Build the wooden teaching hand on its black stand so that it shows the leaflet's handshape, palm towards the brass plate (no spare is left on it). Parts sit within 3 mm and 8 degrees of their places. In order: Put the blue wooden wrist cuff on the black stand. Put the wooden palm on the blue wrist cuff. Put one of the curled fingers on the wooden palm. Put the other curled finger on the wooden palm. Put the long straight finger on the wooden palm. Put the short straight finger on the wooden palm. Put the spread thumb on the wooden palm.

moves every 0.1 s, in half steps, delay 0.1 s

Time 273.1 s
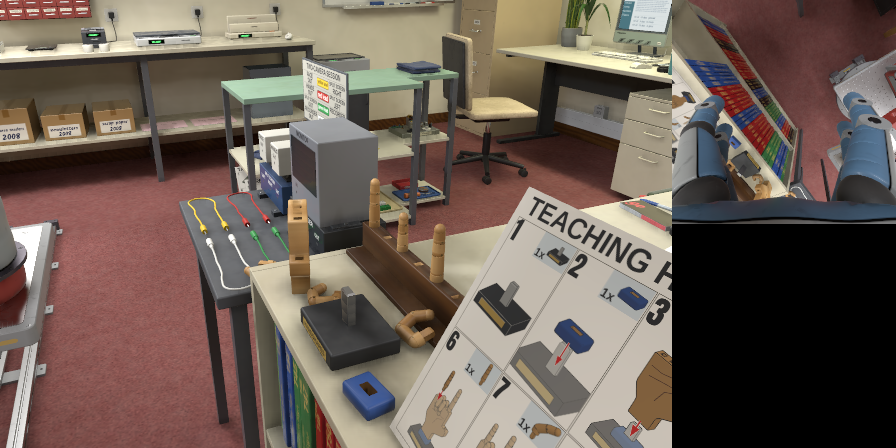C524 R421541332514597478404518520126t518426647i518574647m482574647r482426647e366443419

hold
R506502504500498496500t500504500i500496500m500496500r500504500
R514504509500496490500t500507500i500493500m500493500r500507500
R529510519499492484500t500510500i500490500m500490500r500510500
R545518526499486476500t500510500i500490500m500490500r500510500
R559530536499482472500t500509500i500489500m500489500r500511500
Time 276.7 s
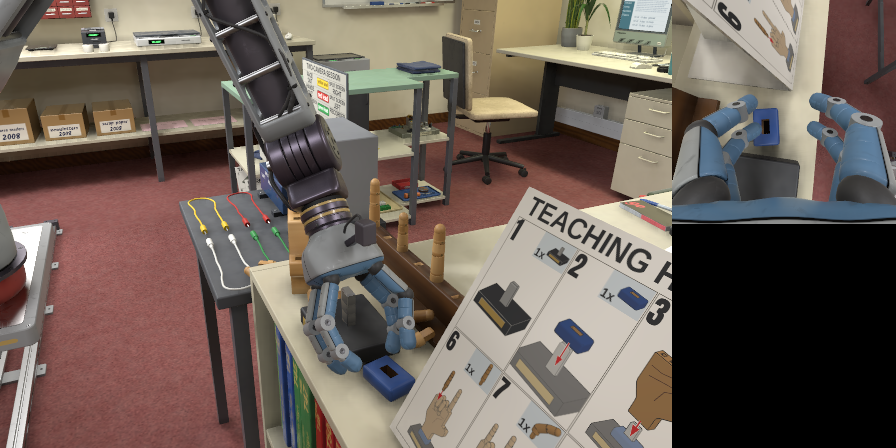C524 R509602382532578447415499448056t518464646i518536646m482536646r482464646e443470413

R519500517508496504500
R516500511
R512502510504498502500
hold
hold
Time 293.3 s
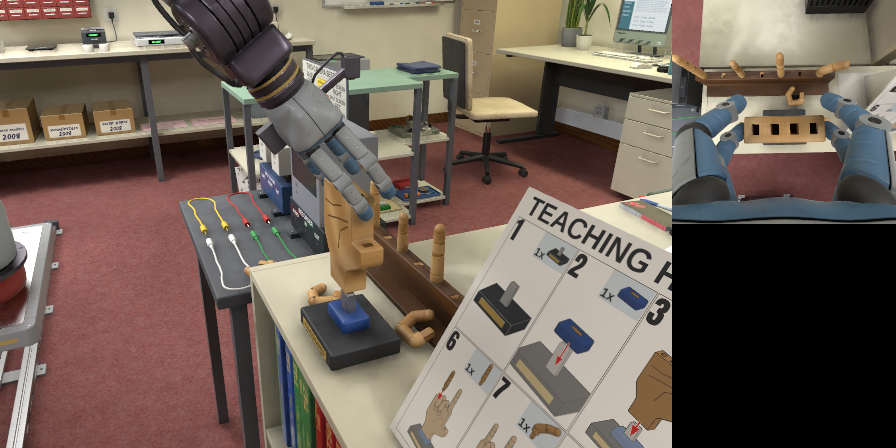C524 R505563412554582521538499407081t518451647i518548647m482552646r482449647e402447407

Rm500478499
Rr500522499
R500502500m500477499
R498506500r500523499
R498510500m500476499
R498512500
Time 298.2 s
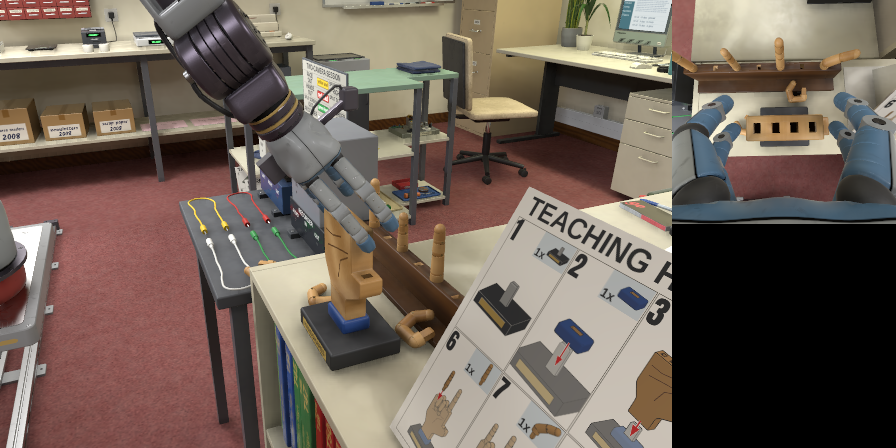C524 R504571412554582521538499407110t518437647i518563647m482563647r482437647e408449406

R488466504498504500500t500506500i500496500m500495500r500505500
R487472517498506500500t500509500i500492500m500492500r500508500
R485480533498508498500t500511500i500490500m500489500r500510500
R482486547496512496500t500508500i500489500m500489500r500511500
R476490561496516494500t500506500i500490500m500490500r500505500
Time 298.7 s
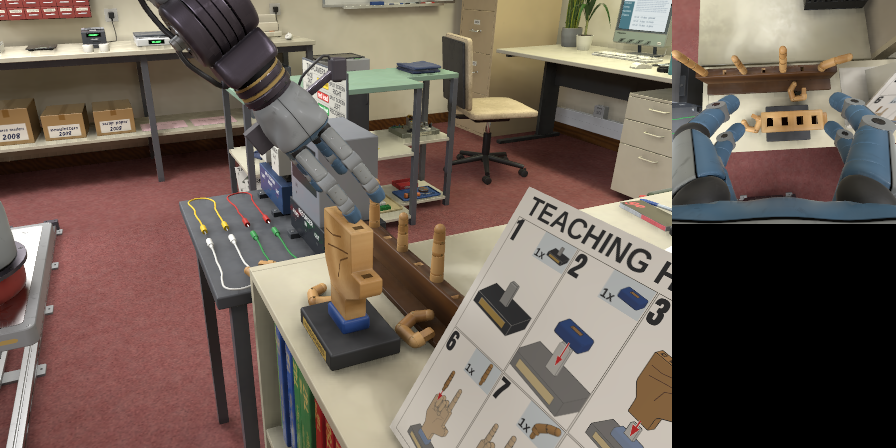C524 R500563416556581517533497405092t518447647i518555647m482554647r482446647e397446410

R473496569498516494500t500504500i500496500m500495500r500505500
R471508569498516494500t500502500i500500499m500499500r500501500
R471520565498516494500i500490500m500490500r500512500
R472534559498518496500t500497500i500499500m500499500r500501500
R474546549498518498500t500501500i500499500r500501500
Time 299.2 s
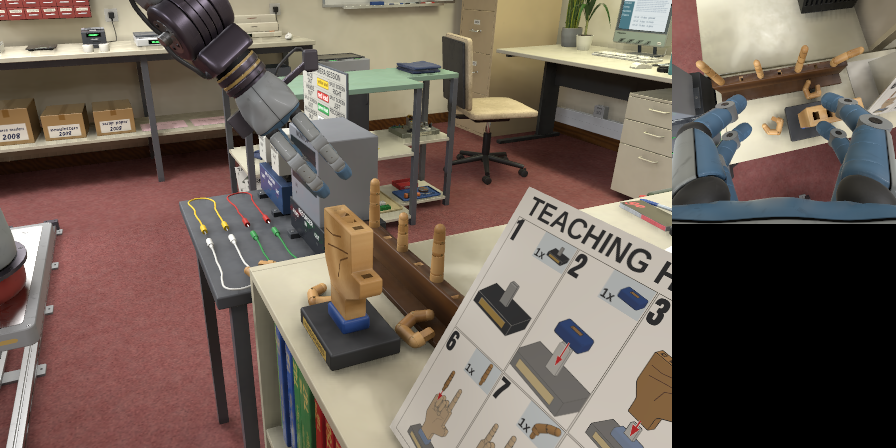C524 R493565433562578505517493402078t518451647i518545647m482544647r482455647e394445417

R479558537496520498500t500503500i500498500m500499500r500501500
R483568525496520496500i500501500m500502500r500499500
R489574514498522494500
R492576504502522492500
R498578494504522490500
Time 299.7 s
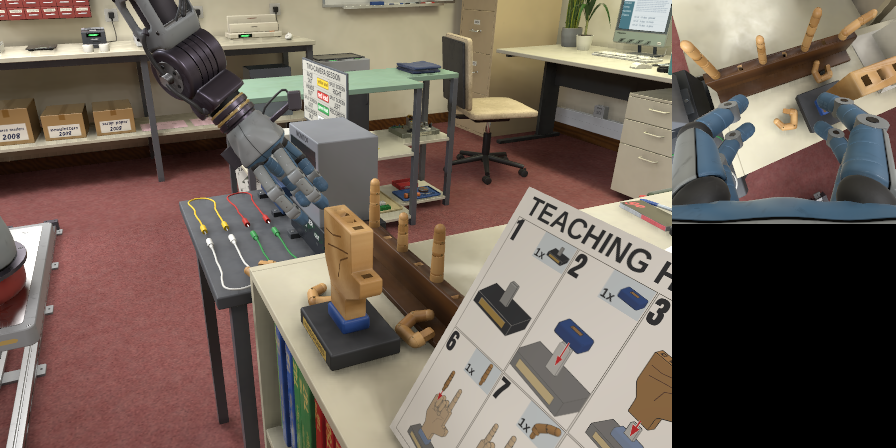C524 R488580440564576492499490401075t518454647i518545647m482545647r482455647e406450426

R500576488506522488500
R501568486508522490500
R502556488508518490500
R502540490506512492500
R500528492506508494500
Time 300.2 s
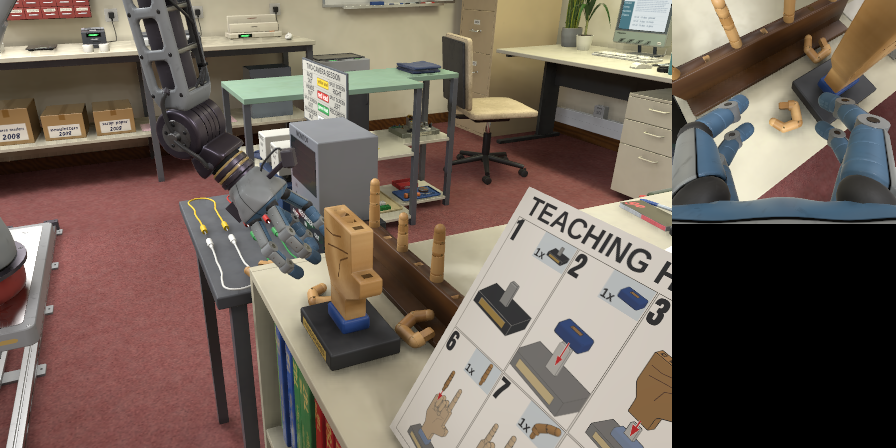C524 R488599437569571483479496402076t518454647i518546647m482546647r482454647e427462438

R500512494
hold
R500500500
hold
R500502500
R504508498
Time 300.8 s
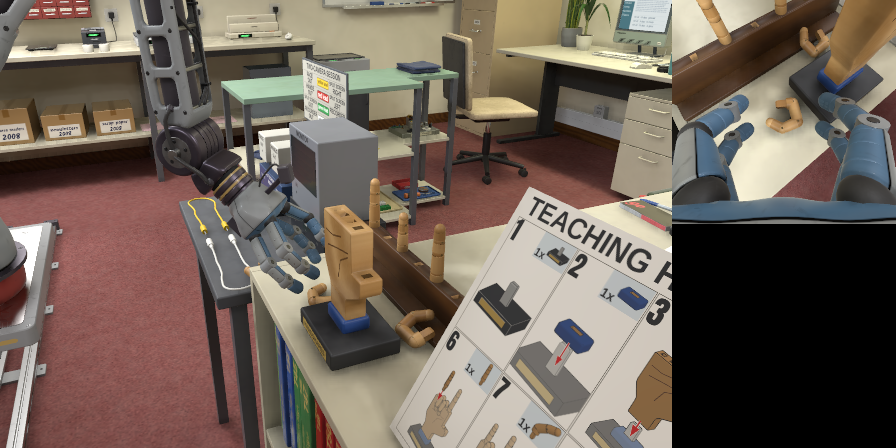C524 R488602436570569482476499403076t518454647i518546647m482546647r482454647e431466440

R508516498
R512524498498500500500
R512530498t500501500i500499500m500499500r500502500
R512530498
R510524498t500505500i500493500m500493500r500507500
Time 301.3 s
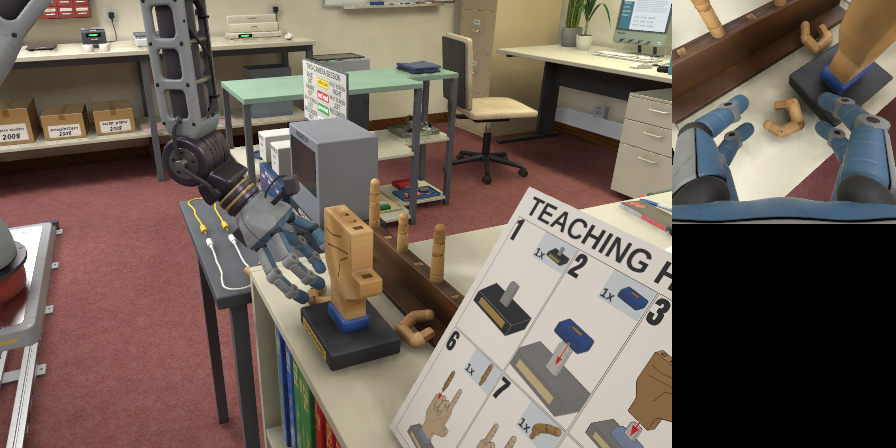C524 R491607435570569481475499403076t518454647i518546647m482546647r482454647e436470442

R508516498t500501500i500499500m500499500r500501500
R504510498t500503500i500497500m500497500r500503500
R502506500t500505500i500495500m500496500r500504500
R502504500t500505500i500495500r500505500
Rt500505500i500495500m500495500r500505500
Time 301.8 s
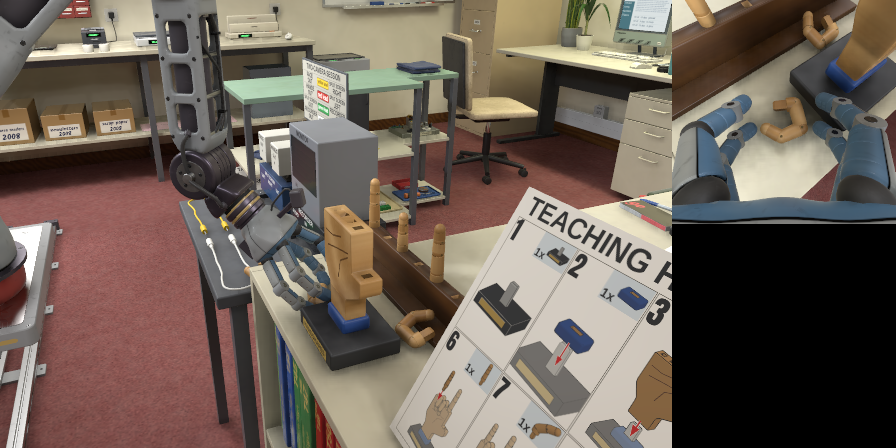C524 R492611435570569481476499403068t518458647i518542647m482542647r482459647e440474442

Rt500505500i500495500m500495500r500505500
Rt500505500i500495500m500495500r500505500
Rt500505500i500495500m500499500r500505500
Rt500505500i500495500r500501500
Rt500506500i500495500r500500499
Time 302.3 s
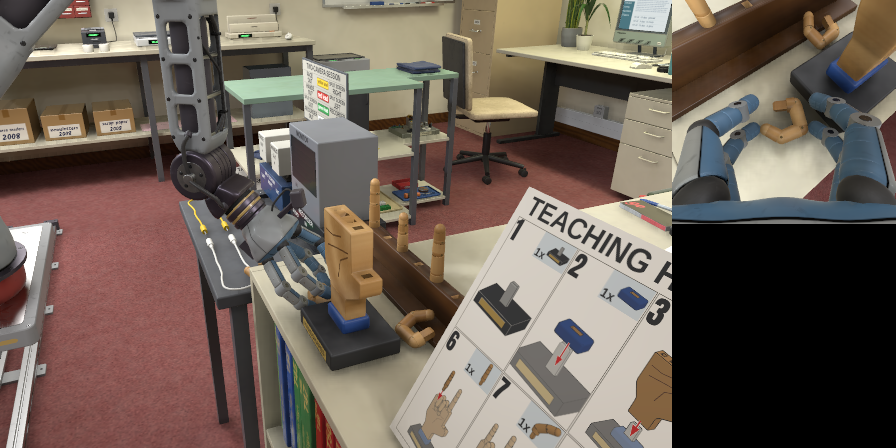C524 R493612435570569482476499403053t518466647i518535647m482537647r482462647e440474442

Rt500506500i500495500r500500499
Rt500506500i500494500r500501500
Rt500506500i500494500r500500501
Rt500506500i500494500
Rt500506500i500494500
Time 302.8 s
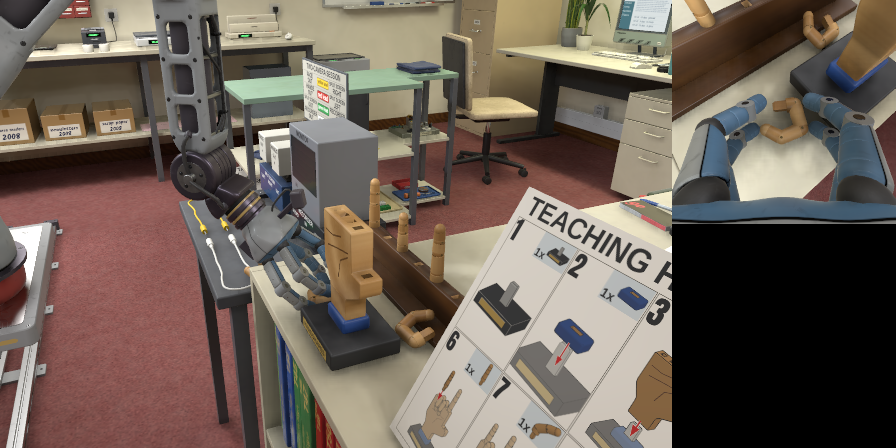C524 R493612435570569481475499403037t518475647i518528647m482538647r482462646e440474442

Rt500506500i500494500
Rt500506500i500494500
Rt500506500i500494500
Rt500506500i500494500
Rt500506500i500494500
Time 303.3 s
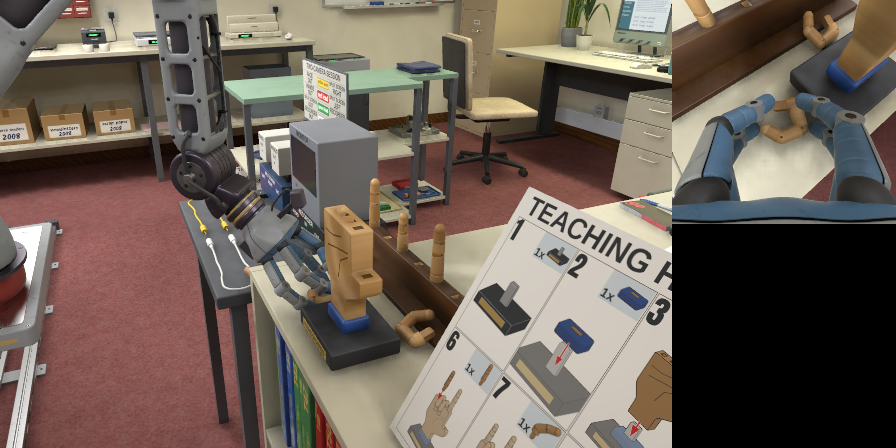C524 R493612435570569482476499403019t518484647i518519647m482538647r482462647e440474442

Rt500506500i500494500
Rt500506500i500494500
Rt500506500i500494500
Rt500505500i500494500
Ri500494500
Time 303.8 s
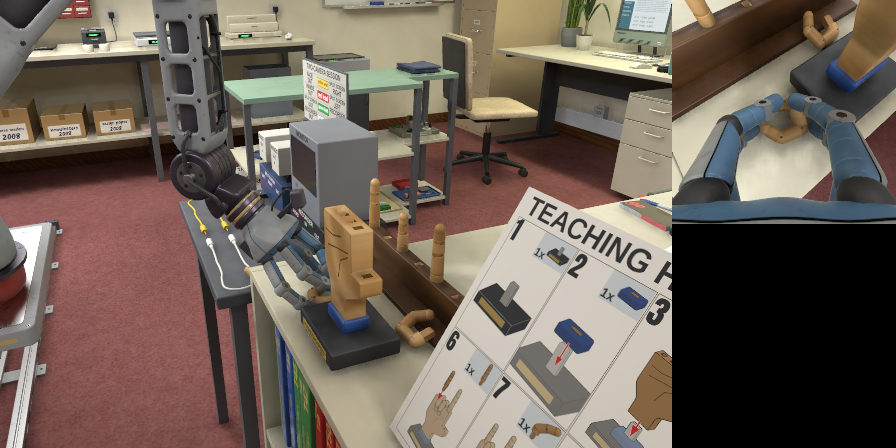C524 R493612435570569482476499403002t518493647i518511647m482538647r482462647e440474442

Rt500502499i500497499m500497500r500502500
Rt500505497i500492496m500491499r500508499
Rt500504498i500495497m500494499r500506499
Rt500504498i500495497m500494499r500507499
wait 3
Ri500495498
R500500500
R500496500
R500490500
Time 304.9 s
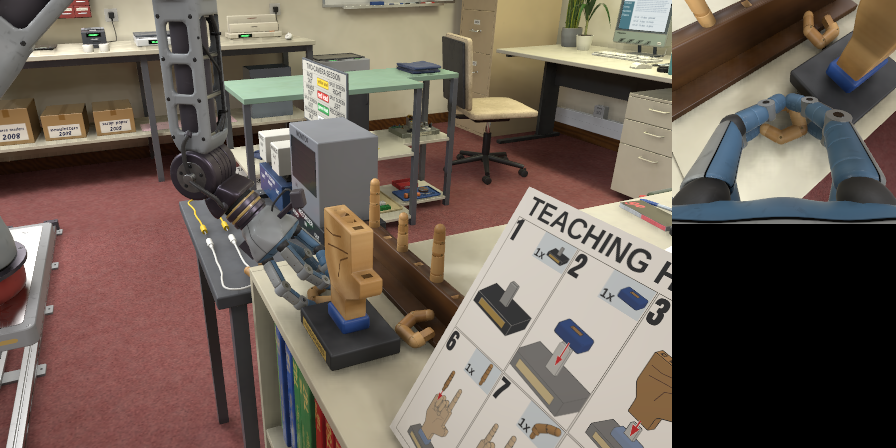C524 R493612435570569482475499403000t518496646i518508646m482536647r482462646e440474442

R500484500
R500480500t500503498
R500482500i500496498
R500488500
R500492500t500502499
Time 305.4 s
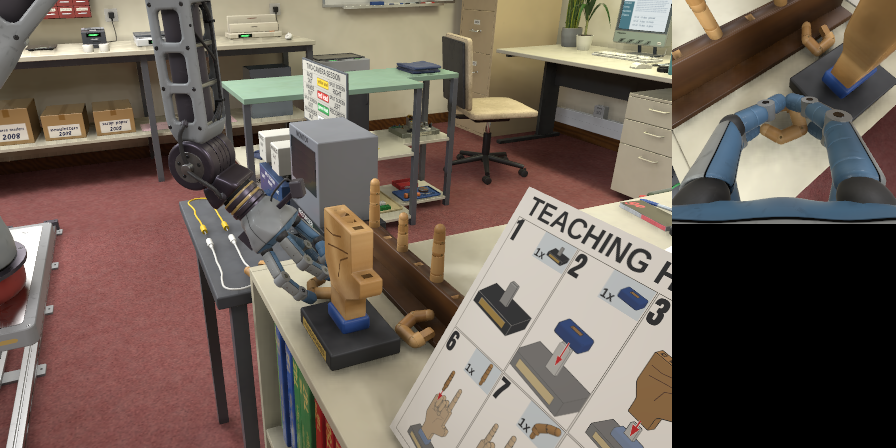C524 R493607435570569481476499403000t518496646i518508646m482536647r482462646e437471441

hold
R500500500
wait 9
Rt500502499
hold
hold
hold
hold
Ri500497499
hold
hold
hold
hold
hold
hold
hold
hold
R498498506
R497496514
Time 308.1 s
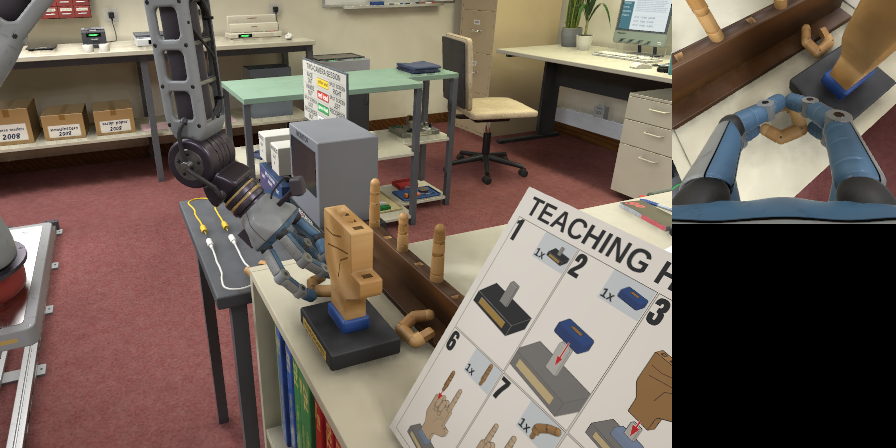C524 R492607435570569481475499403000t518495646i518508646m482536647r482462646e436470441

R495496524
R495500530502500502500
R493502534
R493504534
R495510526
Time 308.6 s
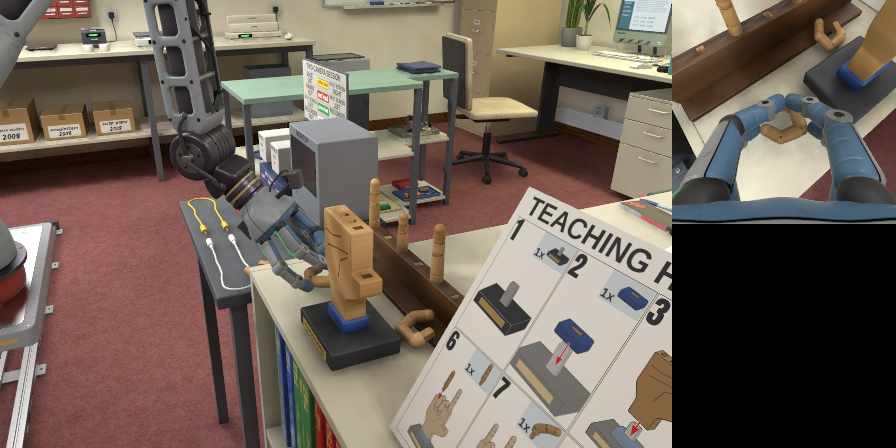C524 R491606443569570482475499403000t518495646i518508646m482536647r482462646e434470445

R497516516
R498518508
R500518504
R500516500
R500510500
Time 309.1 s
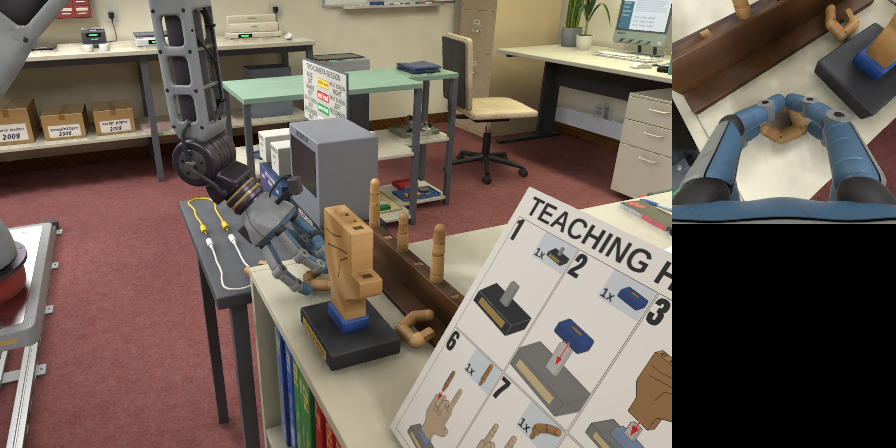C524 R490611446569570482475499403000t518495646i518508646m482536647r482462646e435473449

R500504500
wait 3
Ri500496498
hold
Rt500498500i500500499m500496500r500505500
Rt500482502i500516502m500501500r500500501
Rt500467502i500532502m500506500r500495500
Rt500465501i500536501m500508500r500493500
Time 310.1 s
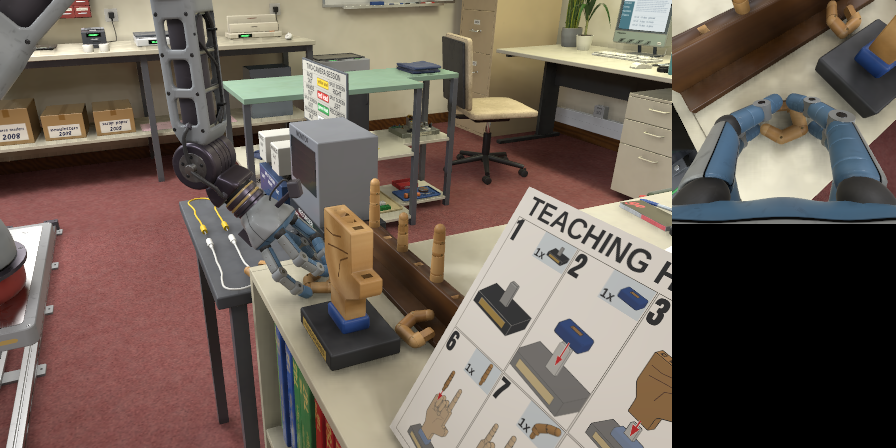C524 R490612446569570482475499403012t518486647i518514647m482537647r482462647e436474450

Rt500474499i500526499m500508500r500492500
Rm500504500r500492500
Rt500495499
Ri500501500r500495500
Rr500496500
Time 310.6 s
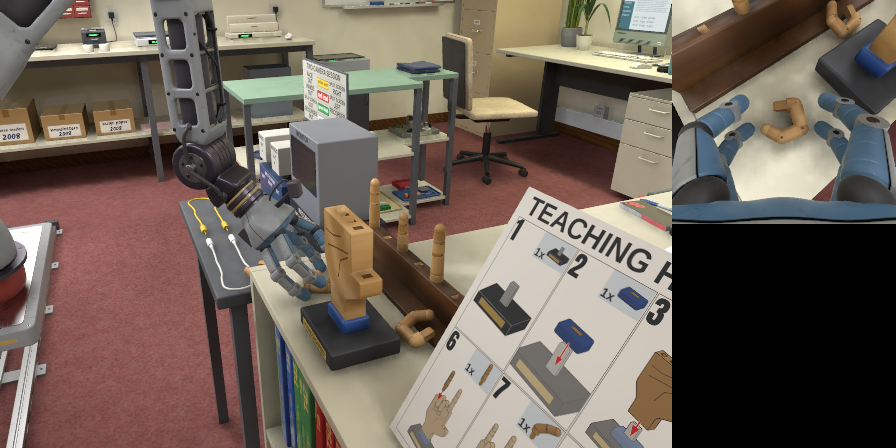C524 R490612446569570482475499403075t518454647i518546647m482545647r482454646e436474450

Rt500501500i500499500
Rr500498500
Rr500499500
hold
R500498500r500500501
R496490500r500501500
R492478502r500502500
R488468504
R486468503500498500500t500497500i500503500m500503500r500499500
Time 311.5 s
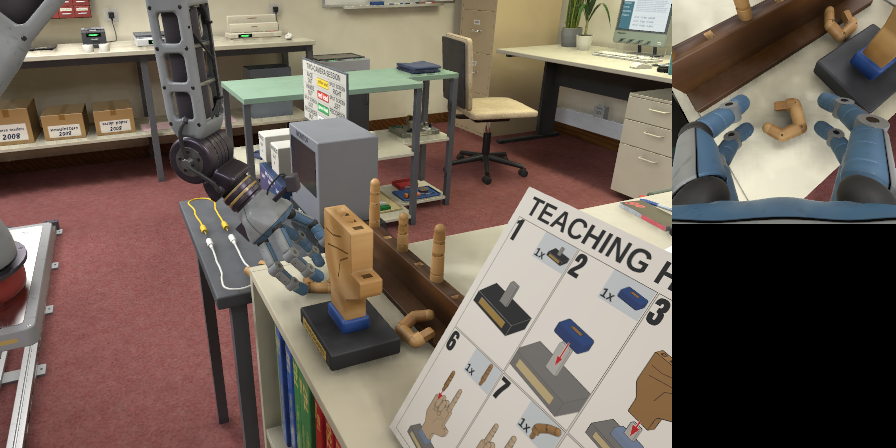C524 R489608446569570482476499403074t518455647i518545647m482545647r482454647e434472449

R488474500500494500500r500498500
R494484500500488502500
R498492498500482502500
R502496496500474502500
R504496496500468504500
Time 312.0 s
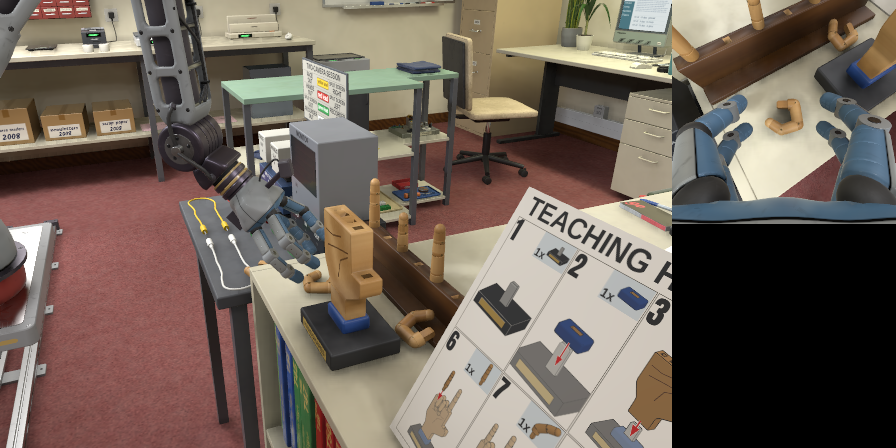C524 R487603446570570490486499401079t518452647i518548647m482547647r482452647e429467445

R504496494500466504500
R504498494500466504500
R504498494500466502500
R504498494498464502500
R506498496498464504500
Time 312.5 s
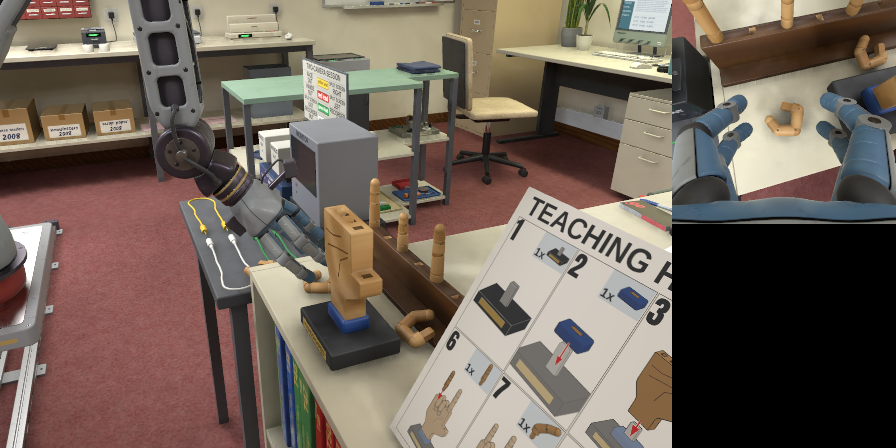C524 R488603446568573511518498402079t518452647i518548647m482548647r482452647e431464434

R506498496498464504500
R506498494498464502500
R506500494498464502500
R506500496498466504500
R506500496498466504500
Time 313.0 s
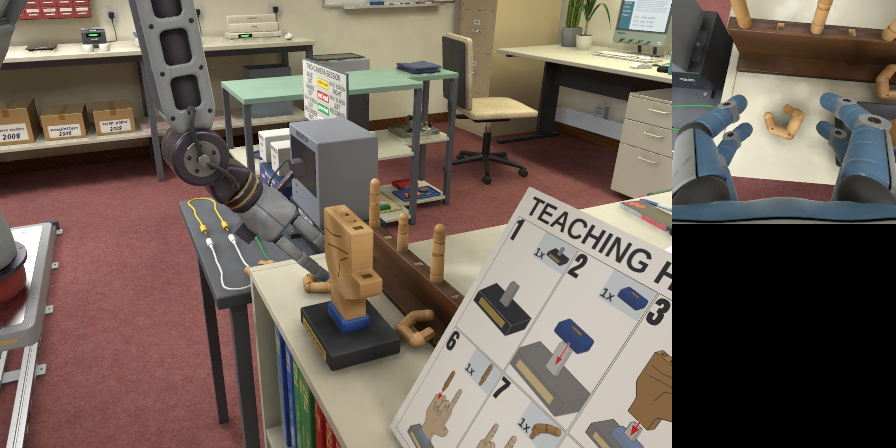C524 R489602445559575531550497413079t518452647i518548647m482548647r482452647e433463423

R506500496498468502500
R504502496498472502500
R502502498500478502500
R502500498500484500500
R502500500500490500500
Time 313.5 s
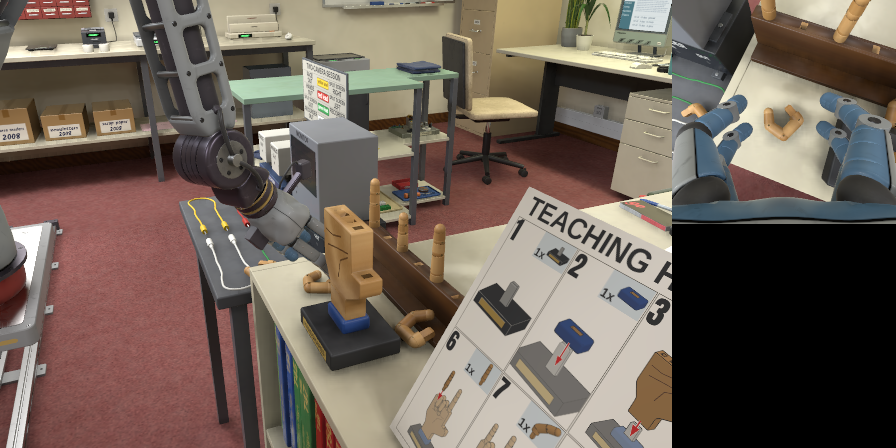C524 R490603444548576543570497428079t518452647i518548647m482548647r482452647e435464415

hold
hold
hold
R502508502
R504516504t500502500i500498500m500499500r500502500
R506524506500500502500
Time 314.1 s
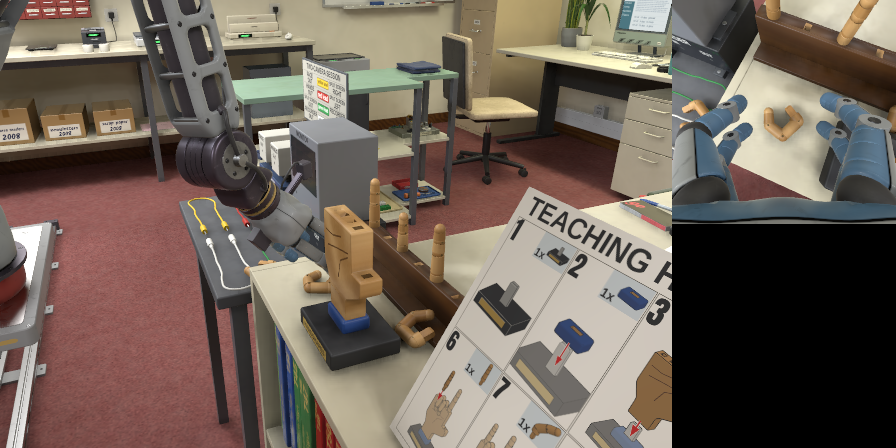C524 R490603445546576545572497431079t518452647i518548647m482548647r482452647e436465414

R508530508t500506500i500493500m500493500r500507500
R508532508t500501500i500499500m500499500r500501500
R506526506i500498500m500499500r500502500
R504516504t500499500i500501500m500501500r500499500
R502510504
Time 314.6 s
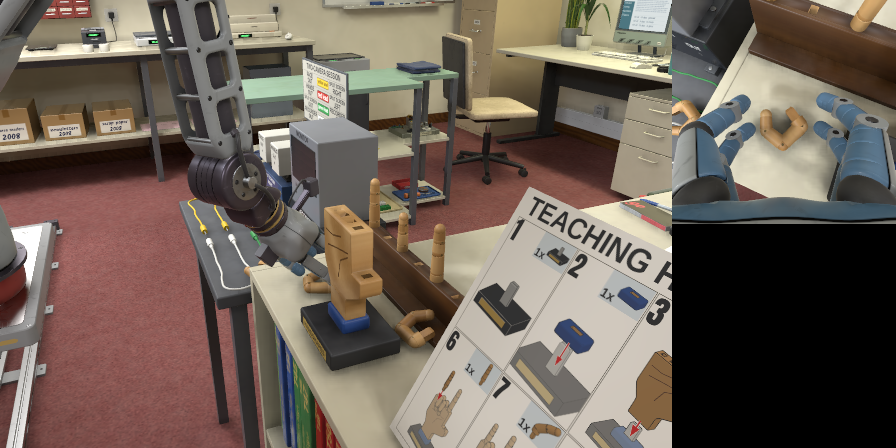C524 R492611446546577545572498431073t518455647i518544647m482545647r482456647e443470416

Rt500501500
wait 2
Rt500503500i500497500m500497500r500504500
Rt500505500i500495500m500495500r500505500
hold
Rt500505500i500495500m500495500r500505500
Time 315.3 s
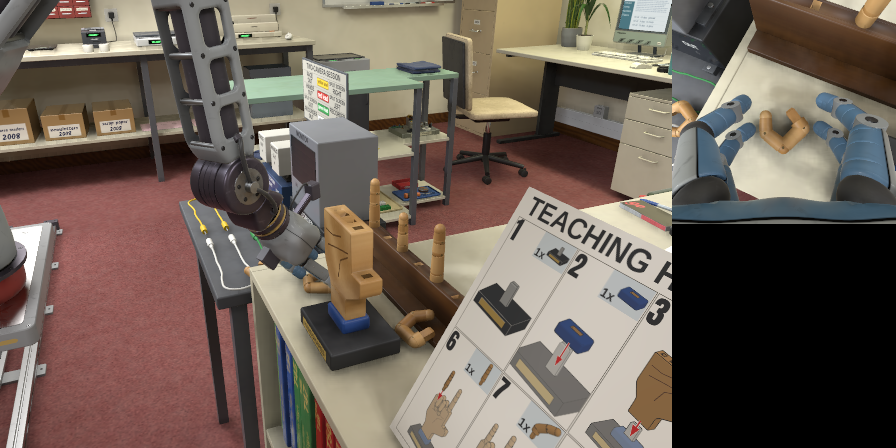C524 R493612447546577545572498431068t518458647i518542647m482543647r482457646e444471416

Rt500504500i500496500m500495500r500505501
Ri500496499m500496499r500505500
Rt500507499i500489499m500490499r500511499
Rt500510498i500484497m500484497r500518497
R502500500t500499500i500501500m500499500r500503500
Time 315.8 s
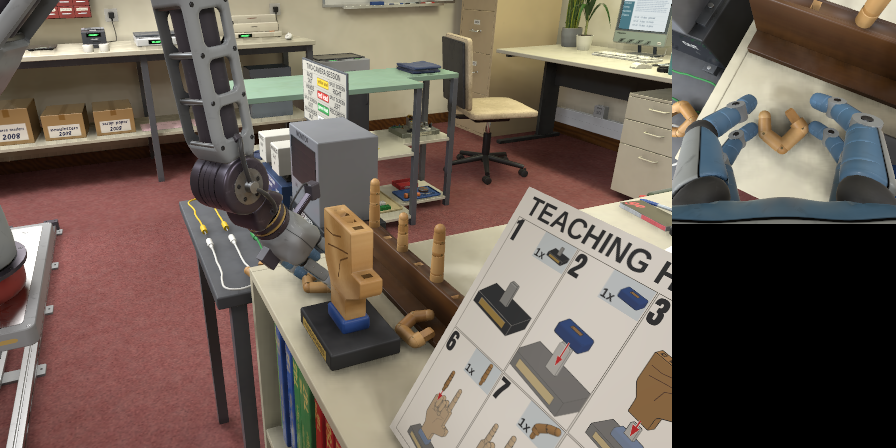C524 R493612447546577545572498431055t518464647i518535646m482537646r482461647e444471416

R500494500r500503500
R500486500t500494501i500510502
R500480500m500498500r500504500
R500482500m500497500r500505500
R500486500
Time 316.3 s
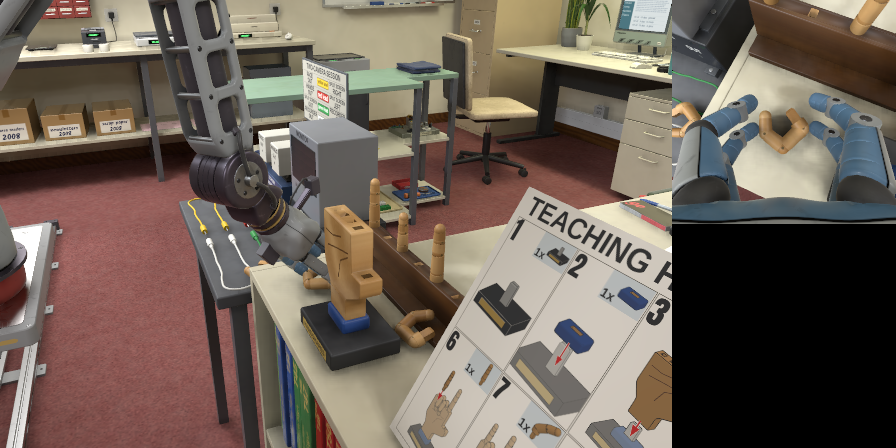C524 R493609447546577545572498431056t518464647i518536647m482538647r482461647e442469416

R500490500m500496500r500505500
hold
Rm500495500r500505500
Rm500494500
Rm500494499r500505500
R502494500498498500500m500493499
